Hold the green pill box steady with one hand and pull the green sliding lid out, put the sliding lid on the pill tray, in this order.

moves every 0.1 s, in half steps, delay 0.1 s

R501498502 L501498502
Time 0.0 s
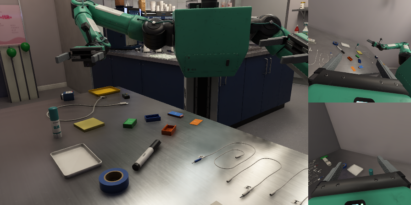C517 R440517438484507402401501516110e416471569 L589514427401507489487468594110e694566488

R506504494 L491502505499498498500
R514514479 L475506508501496496495
R522526464502500499500 L461510508501492491500
R526534456506500498495 L450512507503490489488
R531538459512500498500 L442514510502490487500
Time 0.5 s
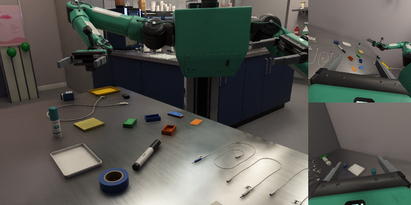C517 R445524429484511402401501516105e411478558 L579517429402514483479468592094e694564484

R533540465520500496494 L435514514502488487489
R532538469525502494500 L433516515503486484500
R530536476532502494495 L431516515503486484488
R528536481536500493500 L430516516503486484500
R527534487537500492494 L430516516503486484489
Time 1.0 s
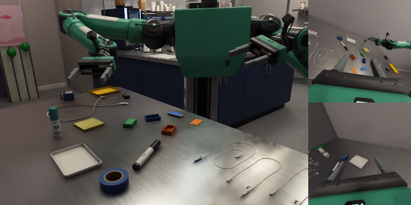C517 R452533422484535408402502518094e406488544 L561521432408527473465468588071e682563470

R526532490537502492500 L431516515503486484500
R525530492537502492495 L431516513503488484488
R526528496537500491500 L431518513503488484500
R527526498535502491494 L431518515503486482489
R525526500536502493500 L433516515501486483500
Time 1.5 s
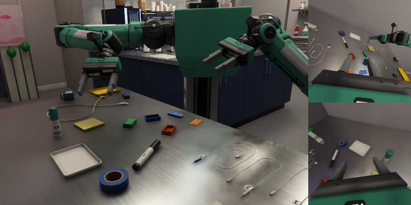C517 R459543420487567427402504520077e405505532 L540527435418543462448473581037e658564457

R525524500537500492495e509570434 L433518515502486485489
R526522502537500492500 L433520515503486484500
R525520505536502493494 L434520517503488484488
R523522505536502493500 L433522515503488484500
R523520507536502493495 L433524515503486484486
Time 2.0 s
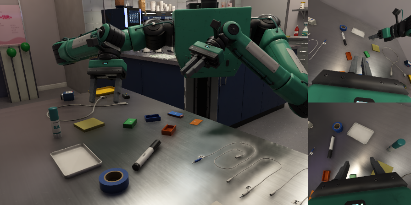C517 R465549420493589455403503522061e408520515 L521533438431556454435479573004e632561450

R523518507536502493500 L436528516503486484500
R523518507536502493494 L436530516503486484500e422474491
R524516509536502493500 L438532515503488484500e435452479
R524516511536502493500 L440534515503488484500e441434472
R523514512536502493500e522512451 L442536514503488484500e442430474
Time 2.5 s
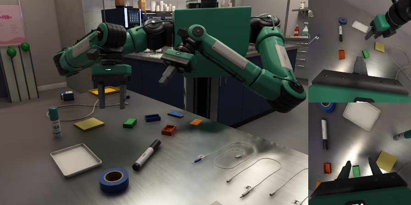C517 R470554422499599484403503524055e415528499 L504542441445566449425487564000e612551445

R521512512535502491500e517494455 L442536516503488484500e437428480
R521512512537502491500e513482460 L446538515503488484500e438428484
R521512512537502492500e513476460 L450536514502488487500e441430491
R521510512536502493500e513476462 L457534511503490489500e447438498
R521508512536502493500e514476464 L466530511503492491500e451452503
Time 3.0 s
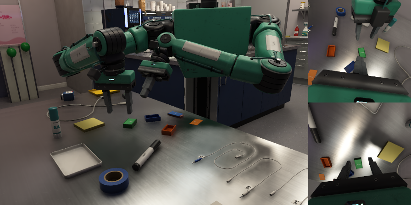C517 R476558425506598518404501526055e419524488 L489553444461574445417496555000e596532442

R519506513536502493500e514476464 L471524509501494491500e459462504
R519506513535500491500e515476466 L477518507502494493500e464472507
R514502510525500494500e511482476 L487510506e478482505
Le492494502
R505498503502500499500 L501498504500500500500
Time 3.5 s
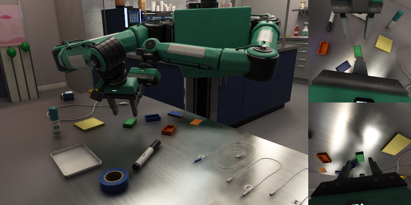C517 R479560427511590542404500527055e422518481 L484557445467576445414500551000e588525443

R503498503
hold
hold
hold
R503496503 L505496503
hold
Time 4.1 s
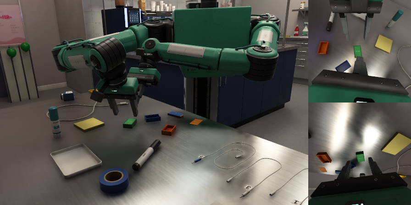C517 R479560427512590542404500527055e422519482 L484557445467577445414500551000e588525443

R503498503
hold
hold
R502514506500502500497e500498500 L498500492
R500530508500502500495e495494506 L495504483
R501538510e495496506 L492508475
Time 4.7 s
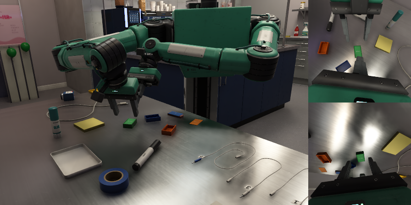C517 R479562428512590542404500528050e421518482 L484557444467577445414500551000e588525443

R502538512 L489510470
R504532511 L488512468
R504524511500502500489 L489514470
R502512508 L492514475
R503502503500500500461 L493516479500498500500
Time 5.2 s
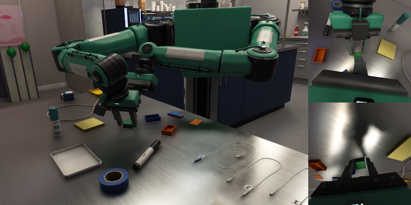C517 R479571430513590542404500529039e420519484 L480562435467577445414500551000e588526443

R503498501 L496516487
L500514494
L501516497
R503500501 L502520499
L503518501
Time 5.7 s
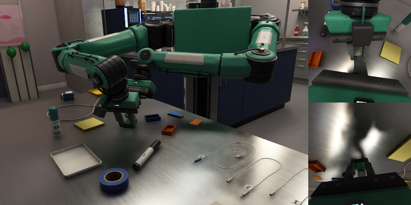C517 R480572430513590542404500528030e420520484 L479567433468577445414500550000e588529444

L503514501
R503500501498500501500 L503510501
hold
hold
L503510501
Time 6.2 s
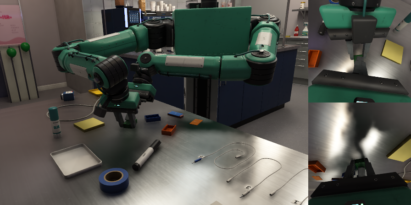C517 R480572430512590542404500528030e420520484 L479568433467576444414500550000e588529444

L503512503
L504512507
L506512513
L507512517
L505512517
L505512517
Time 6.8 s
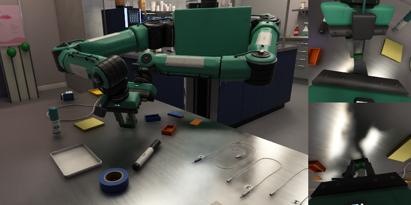C517 R480572430512590542404500528030e420520484 L480568435467576443413500550000e588530444

L505512517
L507512517
L507512517
L507512517
L505510517
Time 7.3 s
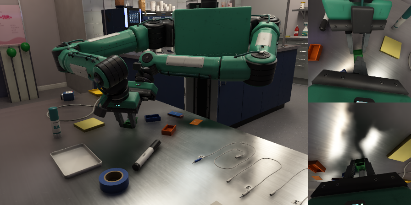C517 R480572430512590542404500528030e420520484 L481568438467576443413500550000e588530444

L504500513504498499500
L505490511503494503540
L506486513505484509540
L509486516507474515533e491500505
L511492522509468516500e490492503
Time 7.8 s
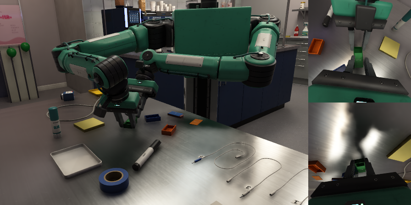C517 R480572430512590542404500528030e420520484 L482566441469576442409493540041e587531445

L510496520507470517500e491500505
L507500515505482511500e495504504
L504500507e500500500
Le498500501
hold
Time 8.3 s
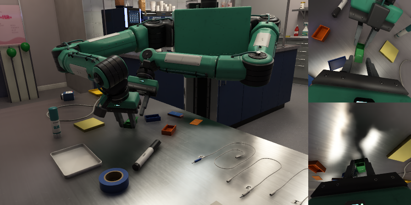C517 R480572430512590542404500528030e420520484 L483566444471576441405484526041e586530445

hold
L502504499
L501512497
L499514498500502500500
L500512500
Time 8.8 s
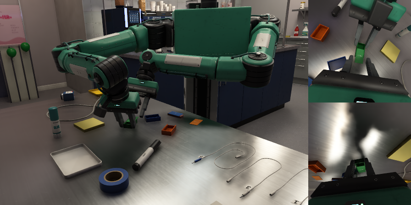C517 R480572430512590542404500528030e420520484 L483568443471576442405484527041e586531445

hold
hold
L503498501498500501460
hold
hold
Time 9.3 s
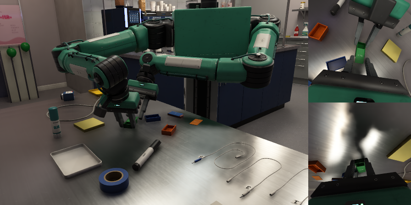C517 R480572430512590542404500528030e420520484 L483569443471575441405484527027e587532445

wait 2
L502498508
L505498515
L507498521
L510498524
L510498526
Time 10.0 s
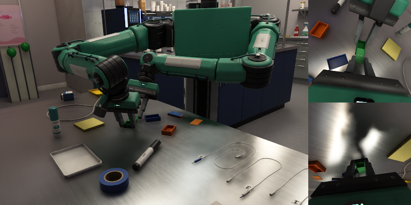C517 R480572430512590542404500528030e420520484 L484569446471575441405484527027e586532446

L508498527
L508498525e494496502
L508496525e495484497
L508486518e494468494
L505476511e496470493
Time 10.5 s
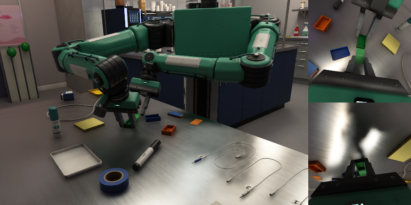C517 R480572430512590542404500528030e420519484 L486569453471575441405484527026e585529445

L502482506
hold
hold
L503498501
R501498502500500500514
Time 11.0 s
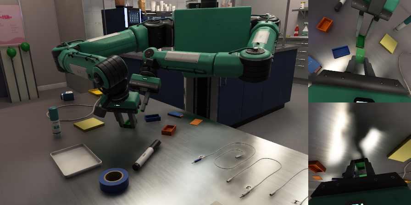C517 R480572430512590542404500528030e420520484 L486566453471575441405484527026e585527445

hold
hold
hold
R503496503
R505488509498500501500
R507480517496500501500
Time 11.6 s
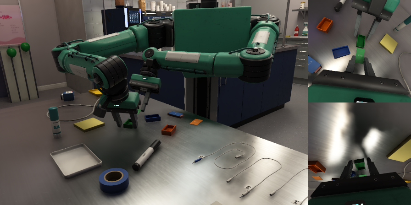C517 R480571431512590542404500528044e420519485 L486566453471575441405484527026e585527445

R508478527496500501500
R510480532496500501500
R512484538496500501500
R516492543496500501500
R516498543496500501500
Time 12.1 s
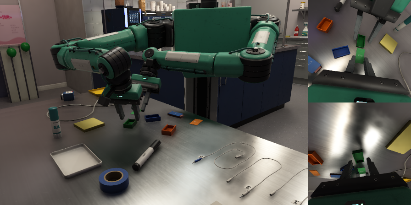C517 R482567438512592538404500528044e416517490 L486566453471575441405484527026e585527445

R512498538496500501500
R510498531
R510500524498500501500
R506500513
hold
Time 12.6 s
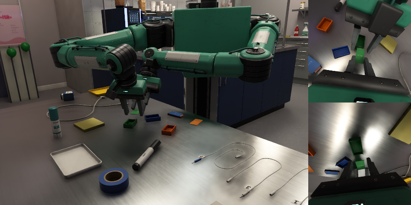C517 R484567446511593536404500528044e414517494 L486566453471575441405484527026e585527445

hold
R503498501500500500460
R503498503500500500460
R503498503500500500463
hold
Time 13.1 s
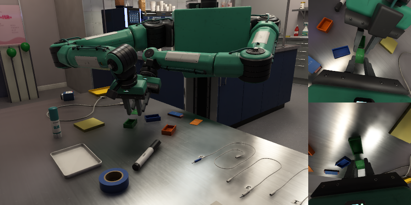C517 R484567446511593536404500528027e414517494 L486566453471576441405484527026e585527445

hold
hold
L501498502500502500517
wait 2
R501498502 L503498501
R498492492 L503492501
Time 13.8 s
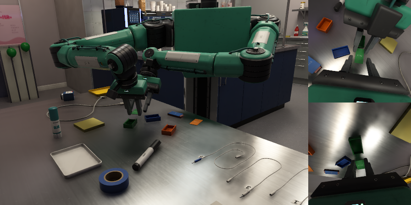C517 R485567446511593536404500528027e414517494 L486566453471576441405485527043e585527445

R493486479 L504480501
R488480462501502502500 L507466502
R483476445499506503500 L511458501e503470491
R474476431498514501500e513490473 L521456500504500499500e513450481
R464480419496524501500e513490473 L535454499510500499500e530454476
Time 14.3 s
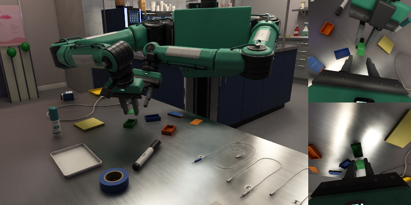C517 R481563436512593536405500532027e417516489 L487559453471576442405484528043e586520442

R460484412497530503500e516494470 L552460498514502498500
R457488409497532503500 L568470497516504497500
R454490407495534504500 L577478497518504497500
R453492410495534504500 L577482497517504495500
R453492410495532504500 L577484499517504495500
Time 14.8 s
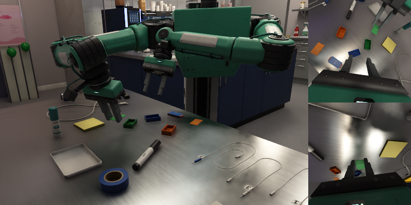C517 R469560411520594529418499557027e422515480 L503550452471584454406483528043e603518436

R452492408495532504500 L579482498520504496500
R452492408497534503500e538492448 L577482497520504496500
R453494410497534503500e542486447 L572484496518504497500
R458504419495530504500 L566486498515504495500
R466518433495526504500 L559486500513502496500
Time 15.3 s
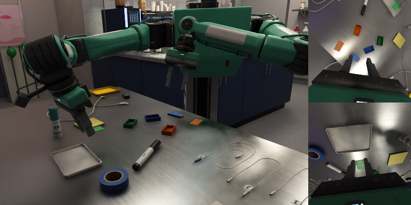C517 R454559385526595520441499581027e432513467 L525545451473592471406481529043e622520433

R475528453497518503500 L548488500511502496500
R486532477 L537490499508502498500
R496526493 L527494500506502498500
R501512502498502501500
R503500503 L505498503
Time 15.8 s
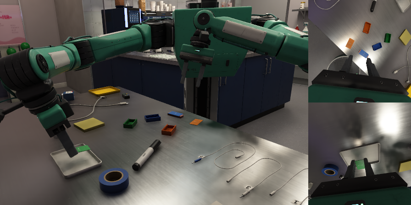C517 R451566378526595516448500585027e436515463 L533543451474594478406481529043e630521432

hold
hold
hold
hold
R503496503
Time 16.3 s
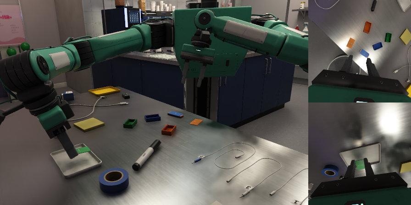C517 R451566378527595516449500586027e436515463 L533543451474594478406481529043e630521432

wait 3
R497506503
R493516504
R493520504
R497518503
R501514502
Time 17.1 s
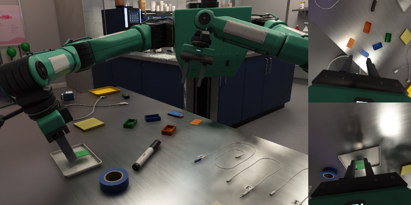C517 R449570378527595516449500586027e436517463 L533543451474594478406481529043e630521432

R501510502
R501504504
hold
hold
hold
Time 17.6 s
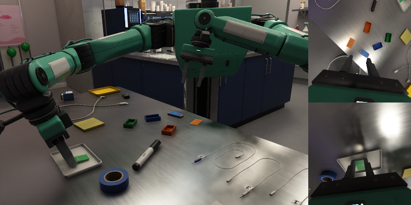C517 R449572378527595516449500586027e436517464 L533543451474594478406481529043e630521432

R503500501500500500511
hold
hold
hold
R503490503
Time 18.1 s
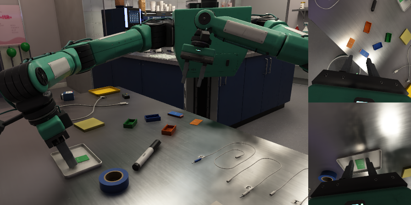C517 R449572378527595516449500586037e436518463 L533543451474594478406481529043e630521432

R503474503
R501456504499500503500
R502444508495500506500
R507436515488500510504e474474523
R509432522481502514500e459470538
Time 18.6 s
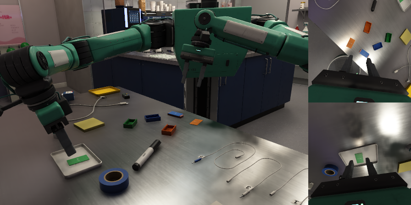C517 R450559380521597510449503586042e432513467 L533543451474594478406481529043e630521432

R510432531478504515509
R510440532479504515500
R509450529483502514509
R509462522487502511500
R507474517492502507500
